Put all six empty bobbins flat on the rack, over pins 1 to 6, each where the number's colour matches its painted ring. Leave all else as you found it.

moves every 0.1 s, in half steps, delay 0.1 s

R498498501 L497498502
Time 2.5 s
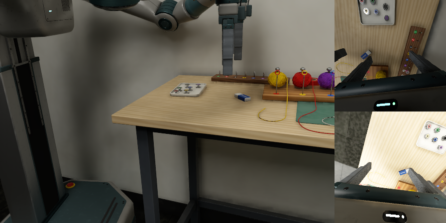C519 R540542457500600500515500599128e473483404 L558542510500600500515500599128e499505564

R493498491501500504500
R486496475502502509500
R475494451502504516500
R466492427503504523500
R457492406503504526500e483478465
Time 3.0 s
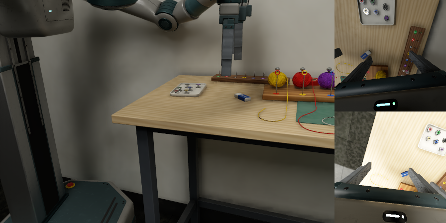C519 R537541451493600501516500599128e472482402 L558542510500600500515500599128e498505564

R452490390504504528500e476472456
R446490379504506528500e473458450
R445488375504506528500e474460454
R444488376504506528500e475458458
R447488377504506528500e480464468 L498498501
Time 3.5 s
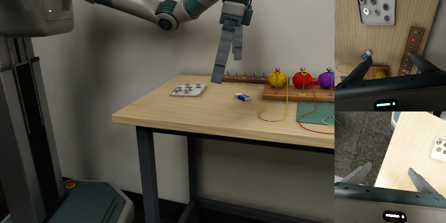C519 R527540427474596505520501598128e465475391 L557542510500600500515500599128e498504564

R450488387504506528500e486468478
R455488400504504528500e501470494
R461488421503504526500e511474507
R470490439502504522500e513478513
R480490462501502514500e514484515
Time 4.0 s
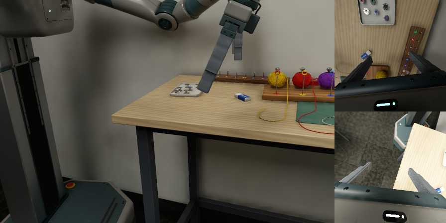C519 R518538408457590509523501597128e463468388 L558542510500600500515500599128e499505564

R488494481e513492513
Re509494511
hold
hold
hold
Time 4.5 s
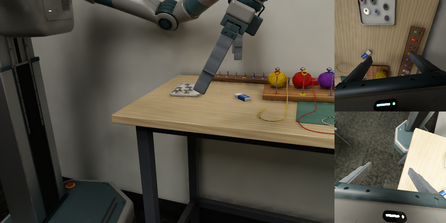C519 R517538405454588509523502597128e464466388 L558541510500600500515500599128e498504564

hold
hold
R497496502
R495494504
hold
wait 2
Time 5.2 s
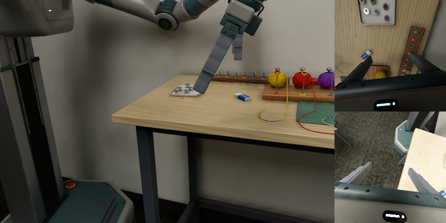C519 R517538405454588509523502597128e463466388 L558542510500600500515500599128e498504564

hold
B501498500
B502490500
B505479500
B508467500
B511457499
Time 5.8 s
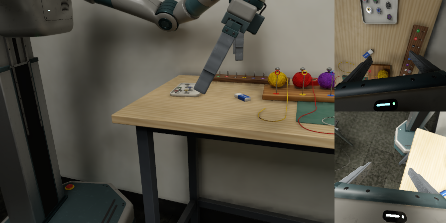C519 R518537399454588509523502597128e464466380 L558541504500600500515500599128e499504556

B513448499
B514441499
B515436500
B516433500
B517432499
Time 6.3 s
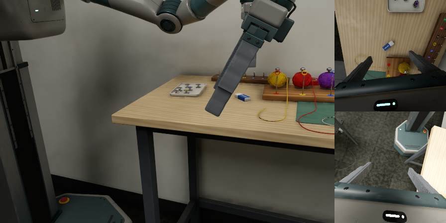C519 R520538366454588509523502597128e467466349 L561541471500600500515500599128e502504525

B517433499
B516436499
B515440499
B513447499
B511455499
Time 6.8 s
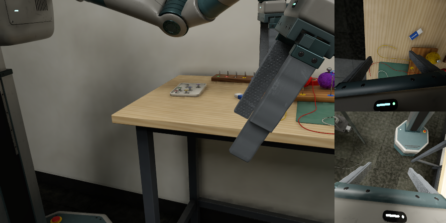C519 R523538332454588510524502597128e469466316 L564542437500600500515500599128e505504492

B508465499
B506476500
B503487500
hold
hold
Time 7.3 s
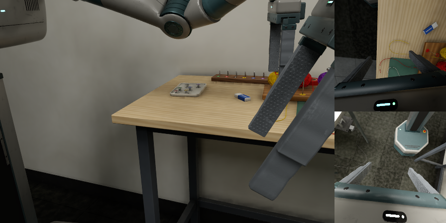C519 R524538321454588510524502597128e470466304 L565542426500600500516500599128e506504480

hold
hold
hold
hold
hold
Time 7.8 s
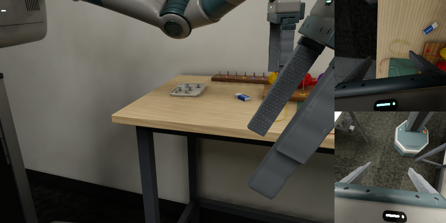C519 R523538321454588510524502597128e470466304 L565542426500600500516500599128e506504480

hold
L490500520500500500489e502500522
L481504540500500500477e503506549
L469508567e501512588
L459510590500500500489e497514614
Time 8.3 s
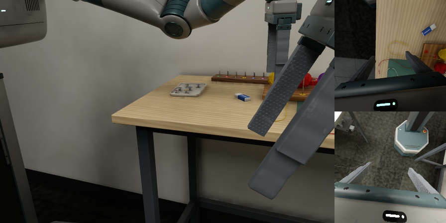C519 R523538321454588510524502597128e470466304 L563542430500600500516499599105e506505487

L449512613e490516637
L442514627498500501489e485504656
L438516635e479488671
L436516639500500503489e472468679
L434516640500500503500e467452678
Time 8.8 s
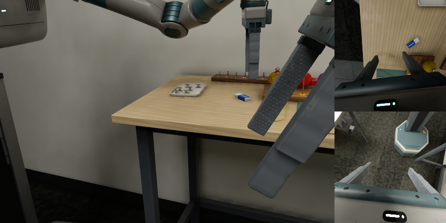C519 R523538321454588510524502597128e470466304 L552545454501600500516499599072e503506518

L436516642500500503488e459438674
L434516640e450432666
L434516640500500503489e437446650
L434516640e426464636
L434516640500500503489
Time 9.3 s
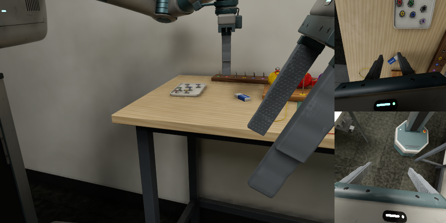C519 R523538321454588510524502597128e470466304 L540549482501600501516499599049e492495552

L436518639
L436518636498498501488
L442522627
L447528615
L459538588
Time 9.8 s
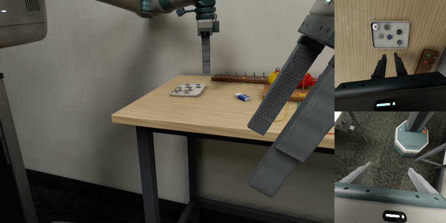C519 R523537322454588509524502597128e470467304 L528554509501600500515500599026e473491574

L470544562
L481540535
L491532517
hold
hold
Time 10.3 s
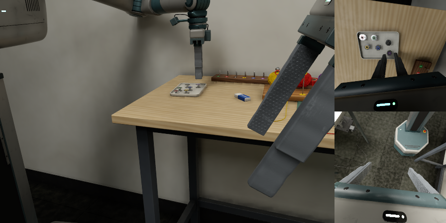C519 R523538322454588509524502597128e470467304 L525561517500600500515500599026e466491579

hold
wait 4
L496496498
hold
hold
hold
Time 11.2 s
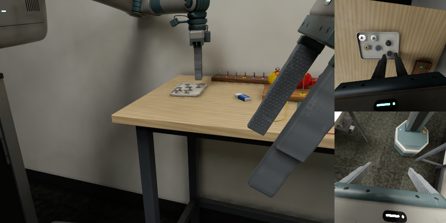C519 R523538322454588509524502597128e470467304 L524561517500600500515500599026e466491579

hold
L496514498
L495528497
L493536495
L496532498
L499522498
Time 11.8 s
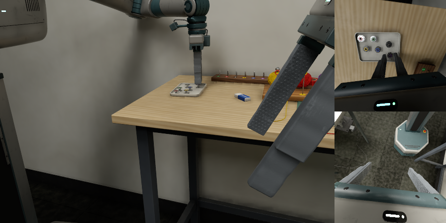C519 R523538322454588509524502597128e470467304 L524566516500600500515500599026e466493579

L497514500
hold
hold
hold
L499498498500500500496
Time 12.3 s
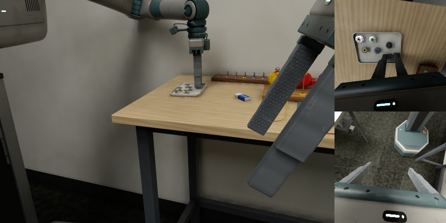C519 R523538322454588509524502597128e470467304 L524568516500600500515500599026e465494579

hold
L499498498500500500496
hold
L498498501500500500496
hold
L498498501500500500496
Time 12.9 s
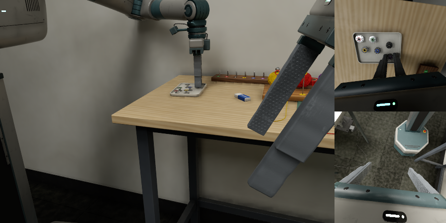C519 R523538322454588509524502597128e470467304 L524568516500600500515500599019e466494579

hold
hold
L497484500
L499468498
L503444500500490500500
L511430501500478500500
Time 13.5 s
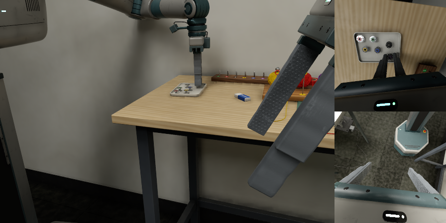C519 R523538322454588509524502597128e470467304 L524564517500600500514500599019e466493579

L532426505500466500500e527474489
L559432510500458500500e538482478
L582450514500454500500
L596468516500452500500
L605484517502452499500
